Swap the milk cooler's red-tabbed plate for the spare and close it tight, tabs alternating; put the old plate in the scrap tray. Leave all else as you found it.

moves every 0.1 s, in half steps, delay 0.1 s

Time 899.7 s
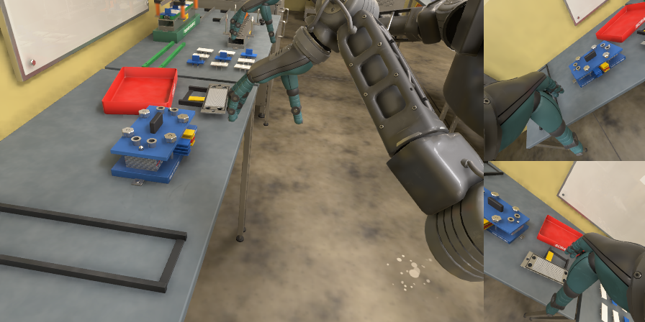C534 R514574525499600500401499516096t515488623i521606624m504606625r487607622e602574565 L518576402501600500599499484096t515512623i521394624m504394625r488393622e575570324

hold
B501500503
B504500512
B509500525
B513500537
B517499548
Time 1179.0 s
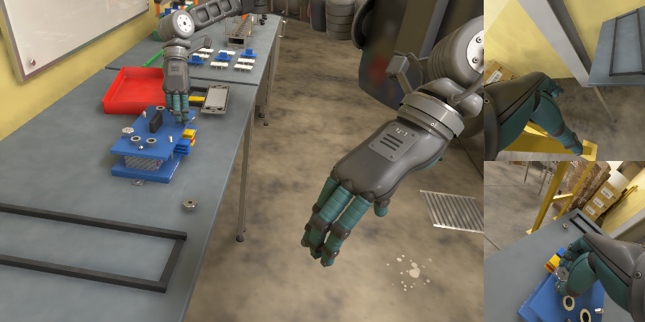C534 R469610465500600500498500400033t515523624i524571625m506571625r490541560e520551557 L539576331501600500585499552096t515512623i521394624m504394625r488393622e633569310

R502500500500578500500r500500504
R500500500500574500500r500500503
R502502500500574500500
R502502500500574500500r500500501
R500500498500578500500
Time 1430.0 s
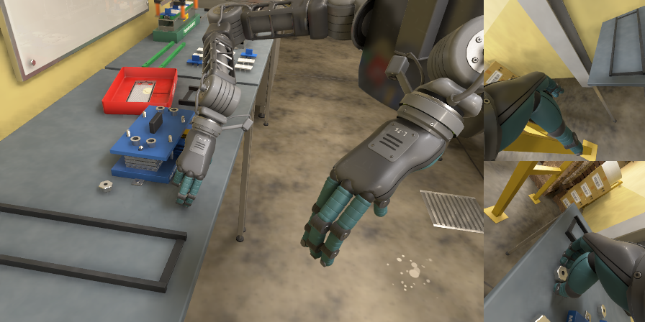C534 R478628407466594504488500401041t515519624i523576625m507574625r490542561e495566518 L539576331501600500585499553096t515512623i521394624m504394625r488393622e633570310

Rr500499504
Ri501501500
hold
Ri501500500
R500492500t500503499i500501500
R502478500t501507499i500498500m500498500r500500499
R498468498499502492500t501511498i499495500m500495499r500500497e496478500
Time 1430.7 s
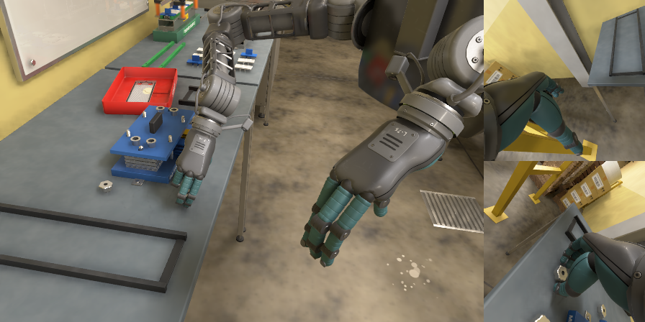C534 R478627407466594504488500401041t515520625i524578625m507574625r490540565e495565519 L539576331501600500585499553096t515512623i521394624m504394625r488393622e633570310

R494466499497504478500t501512498i499494500m500494499
R490472501495508462500t499495501i500498501m500501501r500500502
R488482501492510451500i501500500m500504501
R490488499491510459500
R494494499495506478500
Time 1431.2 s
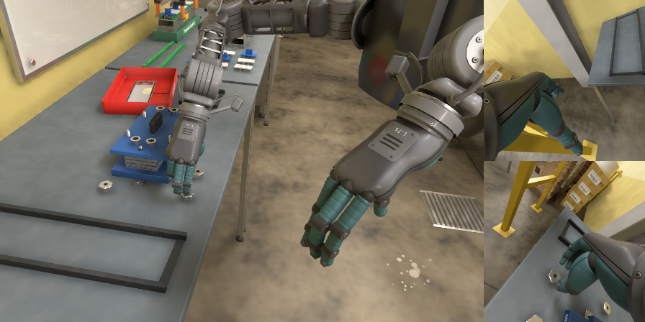C534 R478620407491600502483500401033t515525624i523573626m507572625r490540565e495561519 L539576331501600500585499552096t515512623i521394624m504394625r488393622e633570310

R500498500
hold
hold
hold
R500514500500512500500
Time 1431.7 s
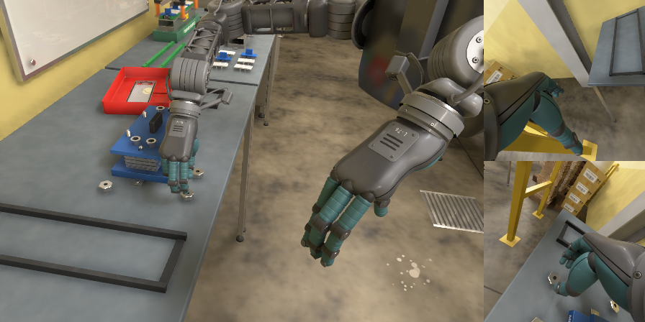C534 R478620407500600500480500402037t515521625i524573625m507574625r490540566e495561520 L539576331501600500585499553096t515512623i521394624m504394625r488393622e633570310

R502530502500528500500
R504538502500538500500
R502536502500542502500
R500530502500534502500
R500520500500520500500
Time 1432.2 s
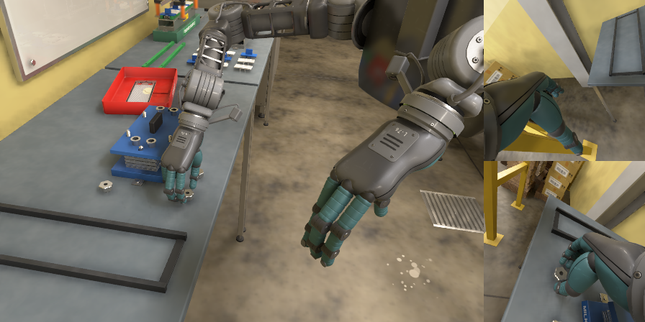C534 R478627407500600500454500411037t515521625i524573625m507574625r490540566e495565519 L539576331501600500585499553096t515512623i521394624m504394625r488393622e633570310

R500510500500510500500
Rt501500500
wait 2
R502500502
R502496502t501506500i500496500m500495500
R500496500500498500500
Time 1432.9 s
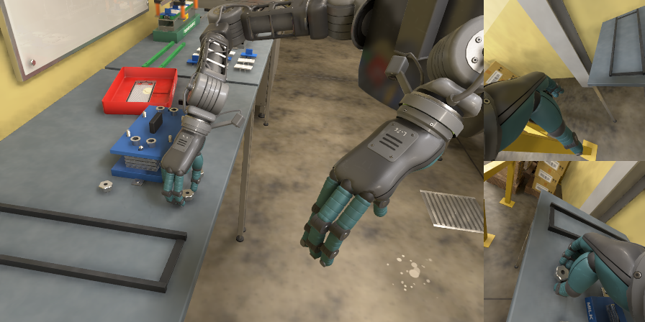C534 R478628407500600500448500415038t514520625i524573625m507573625r490540566e496566519 L539576331501600500585499552096t515512623i521394624m504394625r488393622e633570310

Rt500505500i500496500m500495500
Rt500505500i500496500m500495500
R500498500t500504500i500496500m500495500
Rt500505500i500496500m500495500
Rt500501499i499500500m500499500
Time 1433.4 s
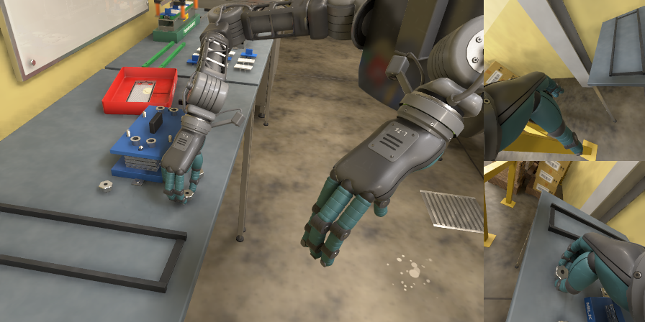C534 R478628407500600500448500414025t515527625i524568625m507566625r490540566e496566519 L539576331501600500585499553096t515512623i521394624m504394625r488393622e633570310

R500494500500498500500t500508498i499498500m500498499r500500499
R500470500500490500500t501514496i499495499m499495498r500500497
R500442500500476500500t501517495i499492498m499493497
R496420502500454500500t501515496r500500497
R493412507500434500500t501515496i499491498m500491497r500500497
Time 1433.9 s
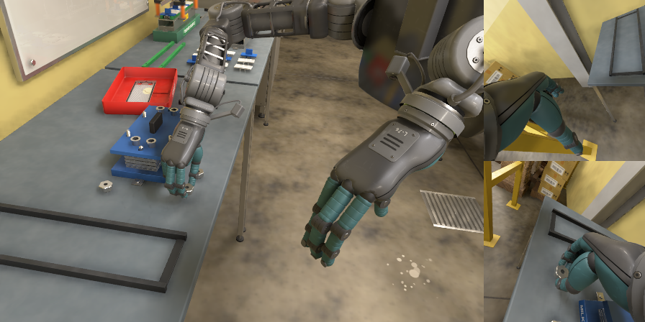C534 R478622407500600500456500410022t515529624i524568626m506565625r490540564e495563520 L539576331501600500585499552096t515512623i521394624m504394625r488393622e633570310

R488418516498426500500m500492497
R483430526498424498500r500500497
R476446539500422498500r500501497e498488496
R470458550500418500500e494492487
R463474561500416500500r500501497e494500481
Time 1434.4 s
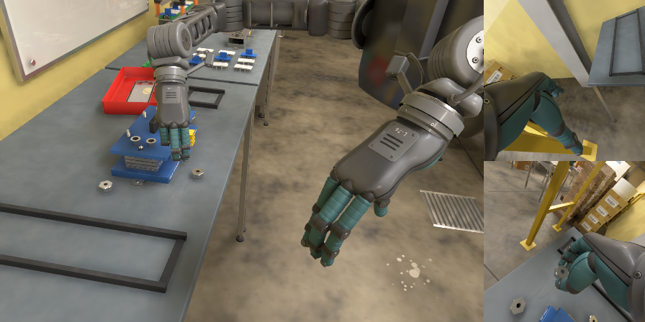C534 R475602413500600500520500402022t515529624i524567626m506565625r490541560e495557521 L539576331501600500585499552096t515512623i521394624m504394625r488393622e633570310

R460490567500416500500e490502471
R458498571500422500500
R458502571500432500500r500501499
R468508556502450500500
R480518535502468500500
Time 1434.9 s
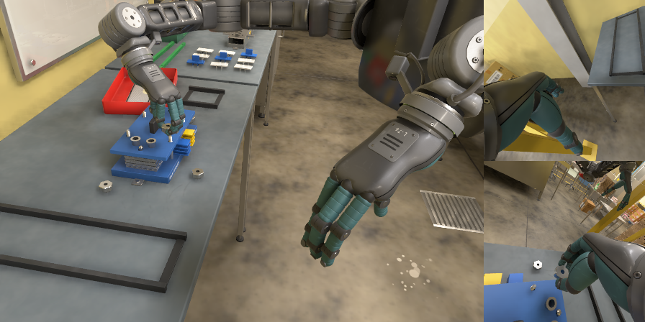C534 R464599430500600499579499439022t515529624i524567626m506565625r490542557e493557516 L539576331501600500585499553096t515512623i521394624m504394625r488393622e633570310

R492518517502484500500
hold
hold
hold
R502508504502500500500
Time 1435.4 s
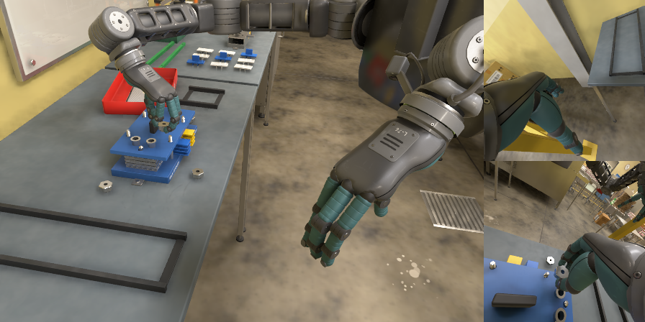C534 R462601435500600499587499451022t515529624i524567626m506565625r490543556e493558514 L539576331501600500585499552096t515512623i521394624m504394625r488393622e633570310

R509514509
R512518515
R510516515
R507514509
R503512506
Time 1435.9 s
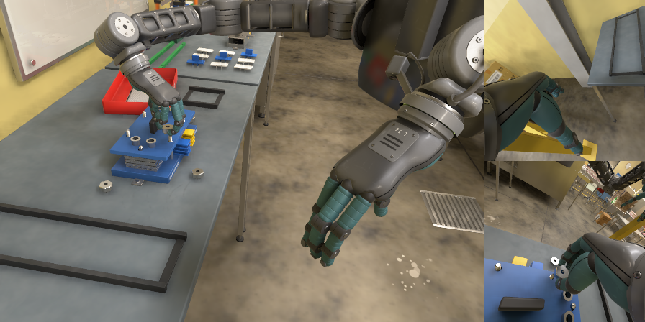C534 R464605438500600500587500451022t515529624i524567626m506565625r490543556e494559517 L539576331501600500585499552096t515512623i521394624m504394625r488393622e633570310

R502510502
R500508500
R500508500
R500506500
R500504500
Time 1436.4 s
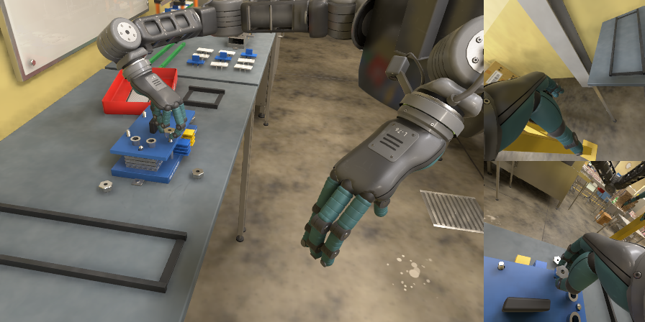C534 R464607439500600500587500451022t515529624i524567626m506565625r490543556e494560517 L539576331501600500585499553096t515512623i521394624m504394625r488393622e633570310

hold
hold
hold
R500502498
R500504498
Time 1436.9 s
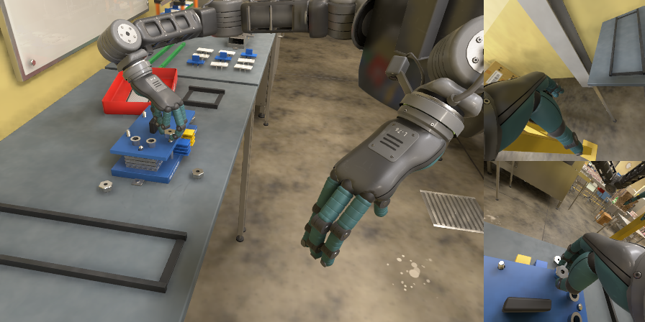C534 R464608439500600500587500451022t515529624i524567626m506565625r490543556e494560518 L539576331501600500585499553096t515512623i521394624m504394625r488393622e633570310

hold
hold
R500500500
hold
Rt501517495i498490497m500492497
R500506500t501518495i498489497m500491497
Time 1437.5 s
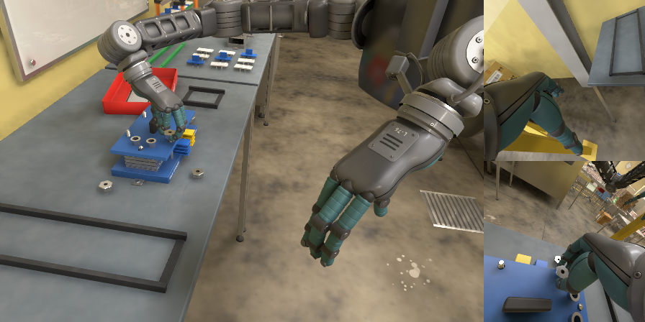C534 R464608439500600500587500451022t515529624i524567626m506565625r490543556e494561517 L539576331501600500585499552096t515512623i521394624m504394625r488393622e633570310

R500510500t501519494
R500510500
R498506498500508500500
R500506498500542502500e513492541
R500506500500582502500
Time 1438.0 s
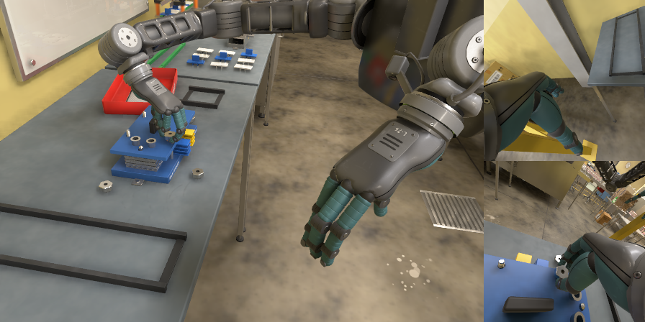C534 R464610439501600500586500450021t515529624i524567625m506564625r490543556e494561518 L539576331501600500585499552096t515512623i521394624m504394625r488393622e633570310

R500506500500602500500
R500506500500606500500
R500506498500602500500
R502506498500596500500
R502506498500588498500
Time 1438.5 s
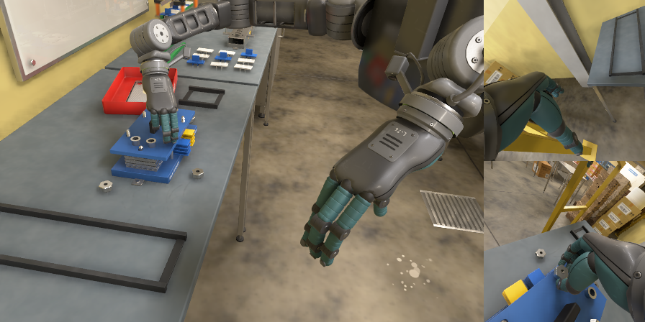C534 R464610439500600501520501402021t513529624i524566625m506563625r490543556e503558538 L539576331501600500585499552096t515512623i521394624m504394625r488393622e633570310

R504504498498582500500t506519495i498490497m500495498e519484528
R503504496498580500500
R503504496500578500500
R503504496500578500500t508520494
R503506494500582500500
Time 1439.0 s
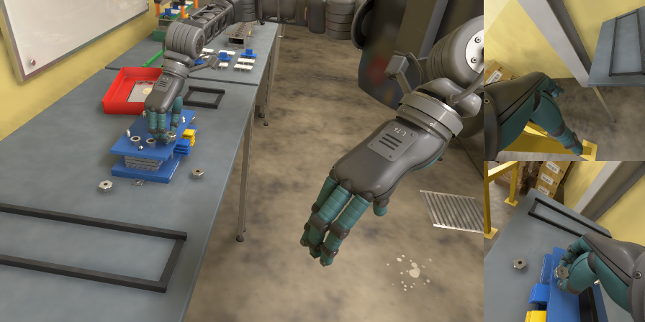C534 R464610439500600501447501415020t511529624i523565625m506562624r490543556e508555544 L539576332501600500585499552096t515512623i521394624m504394625r488393622e633570310

R503506494500592500500
R503504494500598500500
R501504492502604502500t509521494
R501504492502606502500
R499504492502606502500e458526404
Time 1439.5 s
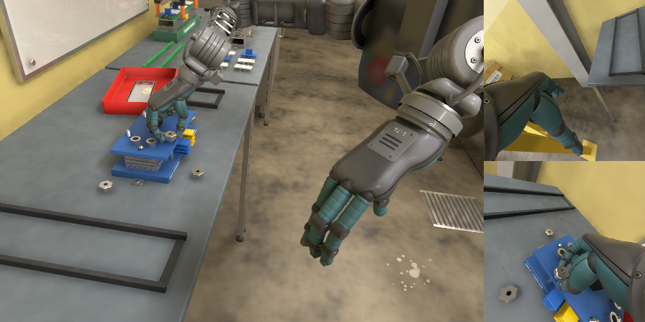C534 R464610440501600500402501483020t511528624i523565625m506561624r490543556e502559535 L539576332501600500585499552096t515512623i521394624m504394625r488393622e633570310

R497504492500604502500e464522404
R497504490502600502500t511521494e469508407
R497504492502592502500t509517496i499493498m500496499e472476417
R495502493502562502500t503507499i500497500m500498500e481462446
R493502493500522502500t500499500i500501500m500501500e491468477
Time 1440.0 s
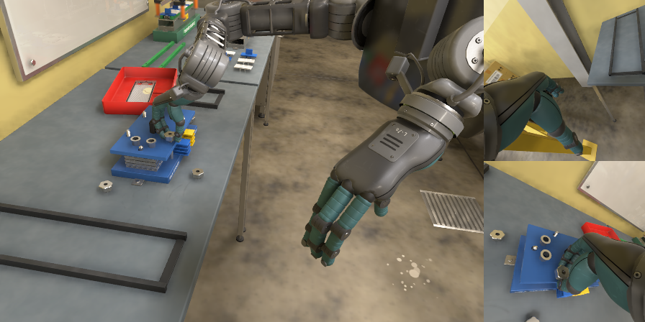C534 R465610439501600500426501567020t512528624i523565625m506562624r490543556e493560513 L539576332501600500585499553096t515512623i521394624m504394625r488393622e633570310

R493502495498468500500t500497500i500503500m500502500e502472520
R496500497498422500500t501495500i500505500m500504500
R498498498498400500500t503495499i500506500m500506499r500499504
R502502502498396498500t504497500i500503501m500507500r500498506
R502500502498394498500t503499500i500501500r500498507
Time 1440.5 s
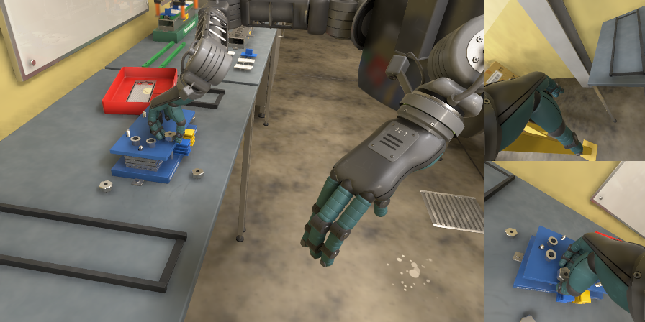C534 R464611438500600500407500537031t511522624i523570625m506567625r490542557e494554520 L539576331501600500585499553096t515512623i521394624m504394625r488393622e633570310

R500498500498394500500t502501500m500501500r500499505
R500498500496396500500t501501500m500499500r500500504
R500498500496400500500i501502500
R500498500496408500500
R502500496498416498500m501501501
